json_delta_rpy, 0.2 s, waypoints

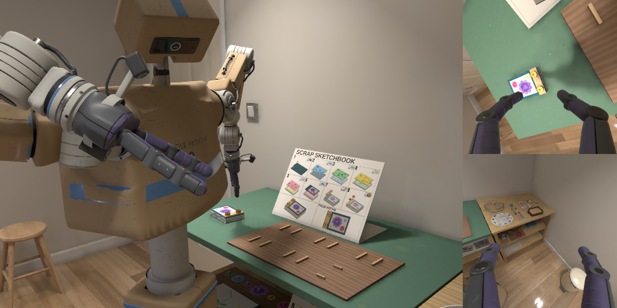R 318 -412 481, 80 28 -53, 40 -91 14, 126, tips 0 -74 146, 0 74 147. L -59 583 151, -8 31 -95, 52 -80 -30, 57, tips 0 37 146, 0 -36 147. Base. Camera 531 -808 597, -39 90 -20, 92 39 -3

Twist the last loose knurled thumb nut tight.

{"right": {"position": {"x": -0.3, "y": 0.8, "z": 0.3}}, "left": {"position": {"x": 1.6, "y": -6.8, "z": 7.2}, "rotation": {"roll": 1.5, "pitch": 0.4, "yaw": 0.0}, "grip": 0.47, "thumb": {"thumb_x": 0.0, "thumb_y": 2.0, "thumb_z": 0.0}, "index": {"index_x": 0.0, "index_y": -1.2, "index_z": 0.0}}, "base": {"forward": 0.4, "left": -0.2, "turn_left": 0.0}}
